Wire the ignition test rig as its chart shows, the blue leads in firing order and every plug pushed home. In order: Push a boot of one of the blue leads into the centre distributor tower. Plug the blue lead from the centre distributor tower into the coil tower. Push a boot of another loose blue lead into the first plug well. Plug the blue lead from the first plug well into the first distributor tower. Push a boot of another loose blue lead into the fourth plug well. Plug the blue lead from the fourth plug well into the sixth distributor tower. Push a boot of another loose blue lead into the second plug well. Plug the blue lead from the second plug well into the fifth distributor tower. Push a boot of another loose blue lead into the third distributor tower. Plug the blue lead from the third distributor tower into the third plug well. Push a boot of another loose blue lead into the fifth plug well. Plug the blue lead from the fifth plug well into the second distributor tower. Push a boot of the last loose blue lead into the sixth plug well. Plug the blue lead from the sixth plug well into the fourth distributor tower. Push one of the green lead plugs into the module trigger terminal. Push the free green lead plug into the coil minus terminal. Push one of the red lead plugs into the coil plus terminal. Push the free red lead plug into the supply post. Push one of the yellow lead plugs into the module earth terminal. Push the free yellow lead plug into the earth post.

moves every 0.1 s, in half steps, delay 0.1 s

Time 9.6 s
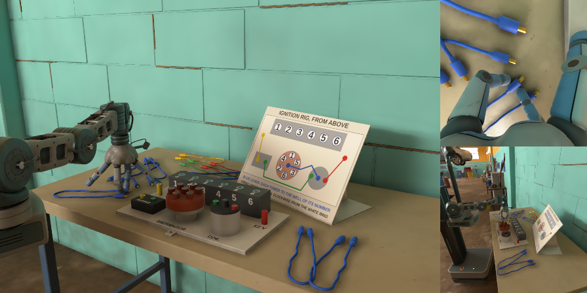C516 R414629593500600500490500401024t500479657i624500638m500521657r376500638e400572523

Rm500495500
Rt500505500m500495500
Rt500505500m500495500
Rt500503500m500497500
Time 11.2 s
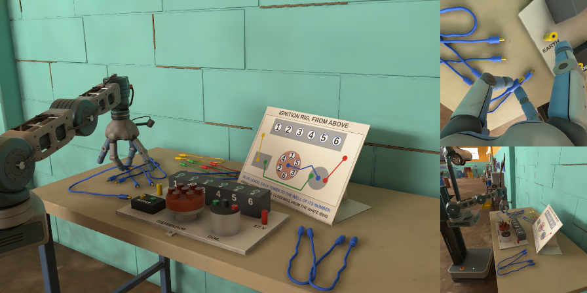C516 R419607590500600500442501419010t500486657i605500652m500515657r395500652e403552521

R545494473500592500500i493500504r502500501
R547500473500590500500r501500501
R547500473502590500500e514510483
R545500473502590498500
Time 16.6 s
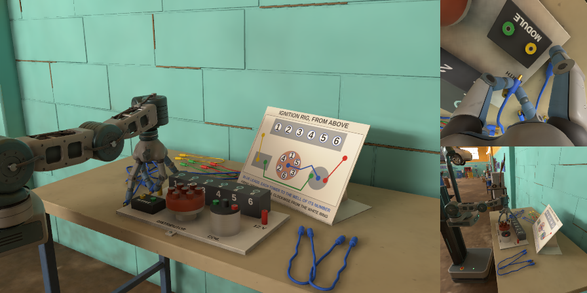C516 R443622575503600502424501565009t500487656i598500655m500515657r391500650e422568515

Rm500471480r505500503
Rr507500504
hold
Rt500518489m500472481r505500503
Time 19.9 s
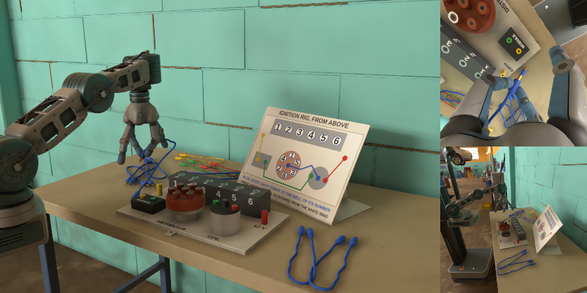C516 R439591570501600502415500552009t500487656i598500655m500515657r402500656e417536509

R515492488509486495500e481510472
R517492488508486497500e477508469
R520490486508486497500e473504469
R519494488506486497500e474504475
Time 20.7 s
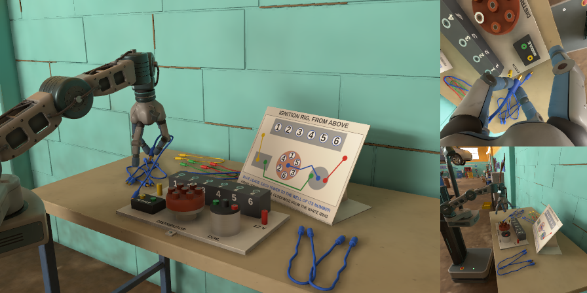C516 R446588565504599513406499534009t500487656i598500655m500515657r402500656e406534497

R519494488506490497500e482448478
R518494486506492497500e492442477
R520496484506492497500e503438476
R520496482506490497500e509440475
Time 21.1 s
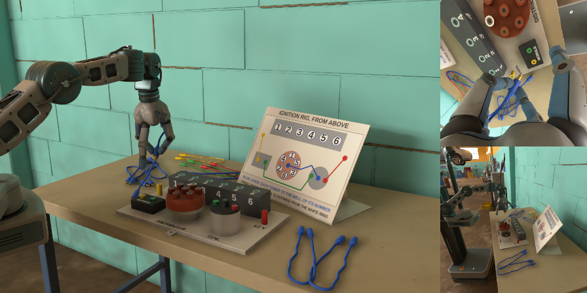C516 R450587562504598517404499528009t500487656i598500655m500515657r402500656e404525494

R524498480506488497500e511446473
R527498475508486497500e517448474
R529498471508486499500e521452474
R530500467510486499500e517460472
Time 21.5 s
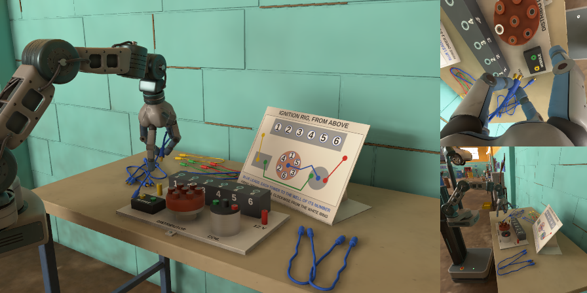C516 R455586557505597524402500518009t500487656i598500655m500515657r402500656e408511487

R530502467510486499500e517470476
R528504465508488499500
R526504465508490499500
R524506462508490501500e512482483
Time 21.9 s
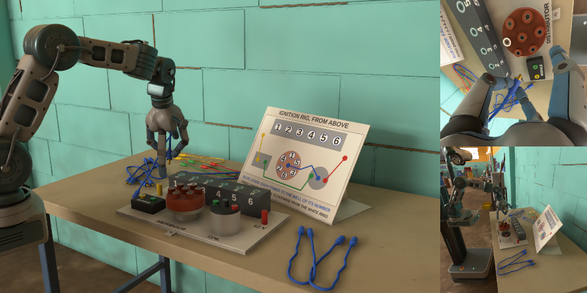C516 R461587551503595530400500509009t500487656i598500655m500515657r402500656e410507483

R522504464508490501500e513478487
R519508472506492501500e509490489
R515504469504494500500e509496489
R511504473504496500500e507498491
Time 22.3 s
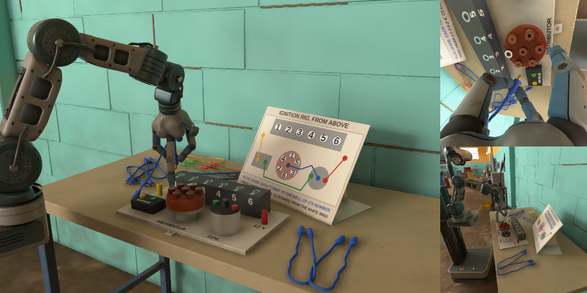C516 R466588543501593536400500502009t500487656i598500655m500515657r402500656e413504479

R510504485502496500500e505498494
R505502490
R500500496500498500500
hold
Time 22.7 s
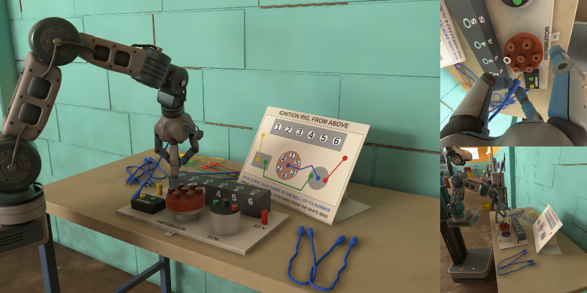C516 R467589540500593537400500499009t500487656i598500655m500515657r402500656e414504478

hold
hold
hold
hold
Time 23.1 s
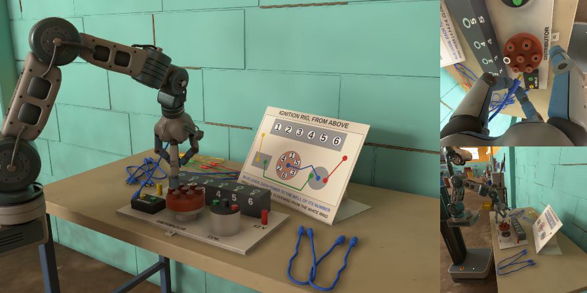C516 R467589540499593537400500499009t500487656i598500655m500515657r401500656e414504478

hold
hold
hold
hold
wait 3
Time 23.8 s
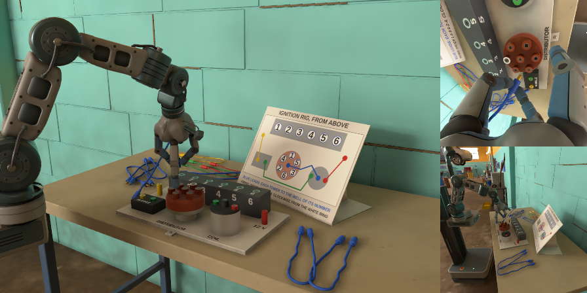C516 R467589540499593537400500499009t500487656i598500655m500515657r401500656e414504478

hold
hold
hold
hold
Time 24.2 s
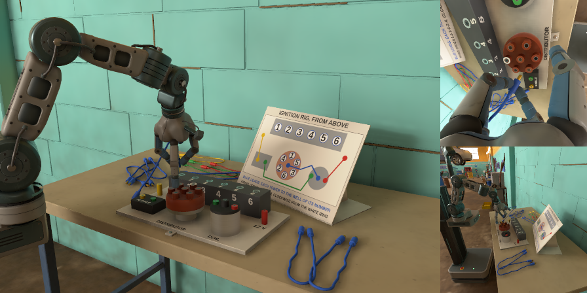C516 R467589540499593537400500499009t500487656i598500655m500515657r401500656e414504478

hold
hold
hold
hold
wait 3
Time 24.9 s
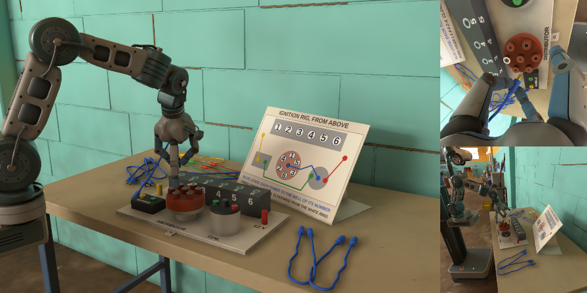C516 R467589540499593537400500499009t500487656i598500655m500515657r401500656e414504478

hold
hold
R502500498502500500500
R507506495506498501500
R511516491510494501500
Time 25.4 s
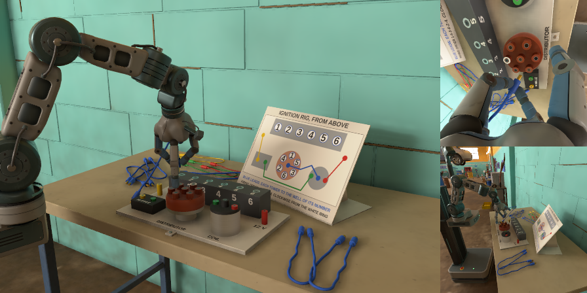C516 R468589540499593538400500498009t500487656i598500655m500515657r401500656e414505478

R519528488520492500500
R524536484530490501500
R516532486534494502500
R507522491532498501500
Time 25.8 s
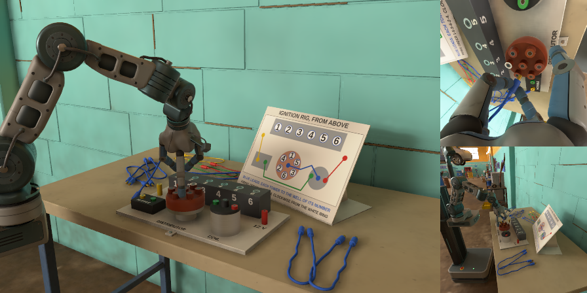C516 R472595538496585552400500492009t500487656i598500655m500515657r401500656e421509473

R500510498520500502500
R500502500508500501500
R500500500
hold
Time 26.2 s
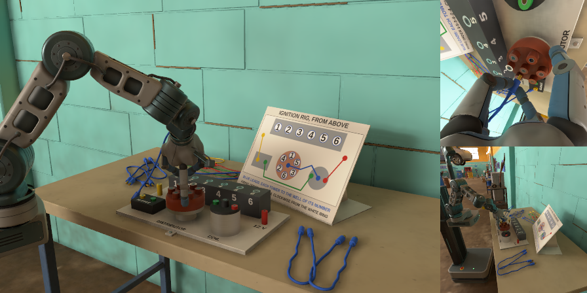C516 R472597537495579562400500492009t500487656i598500655m500515657r402500656e423511471

hold
hold
hold
hold
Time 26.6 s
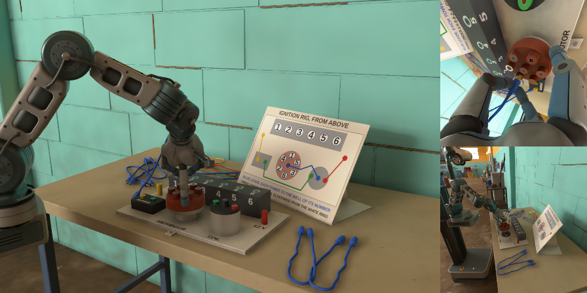C516 R472597537495578562400500492009t500487656i598500655m500515657r401500656e423511471

hold
hold
hold
hold
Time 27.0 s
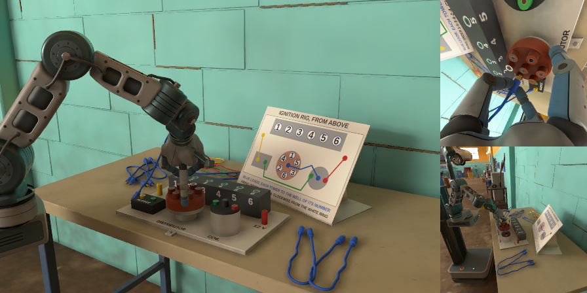C516 R472597537495579562400500492009t500487656i598500655m500515657r401500656e423511471

hold
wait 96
R502508500500500504500
R502518500497498506500
R502520500
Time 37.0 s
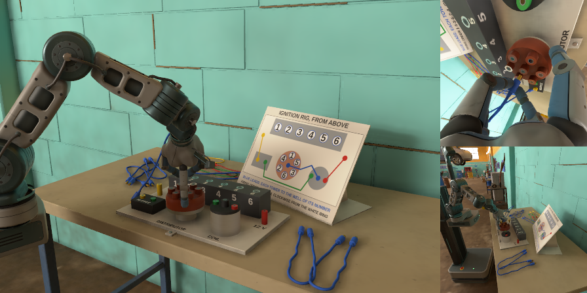C516 R472599537493579561400498492009t500487656i598500655m500515657r401500656e425512472

R500516500
R498510496498500500500
R501506492496500500500
R503504490494500499500
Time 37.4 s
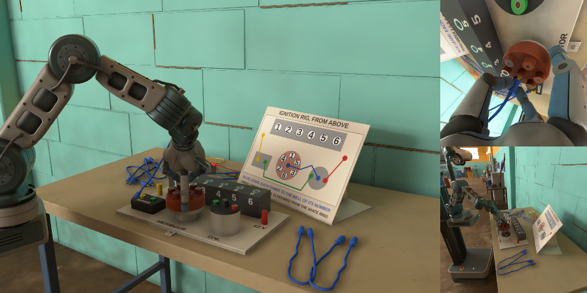C516 R472601537493580560400498491009t500487656i598500655m500515657r402500656e426512472

R501504488492500501500
R501504490
hold
hold
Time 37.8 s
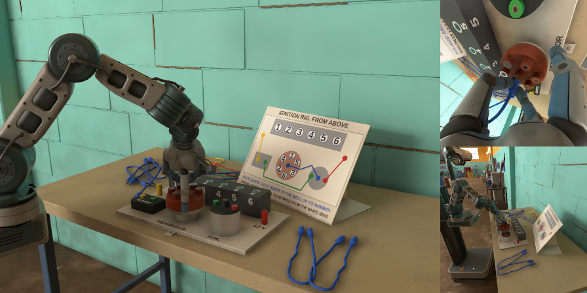C516 R472601536492581558400497491009t500487656i598500655m500515657r402500656e426512472

hold
hold
R503510494t500519489i500500501m500469479r501500500
R503516494t500520488m500467477
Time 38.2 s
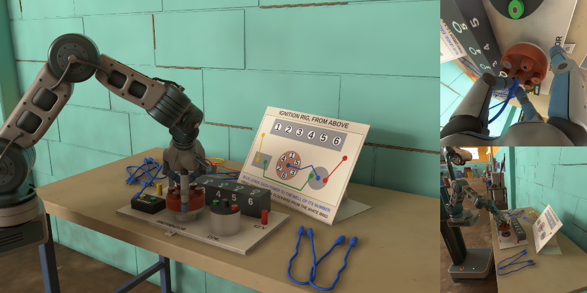C516 R472601536492581558400497491009t500487656i598500655m500515657r402500656e426512472

R501520494t500521487m500467476
R501520494
R501524494
R502526496
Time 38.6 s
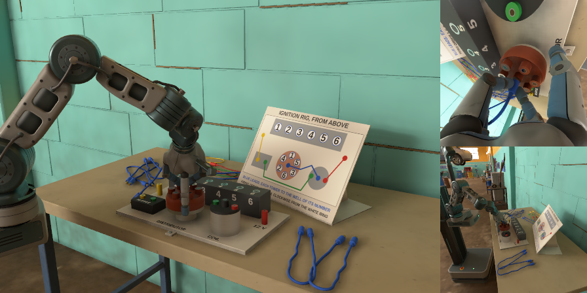C516 R472604535492581558400497491008t500487656i598500656m500515657r402500656e427513472

R500520496
hold
hold
R500508496
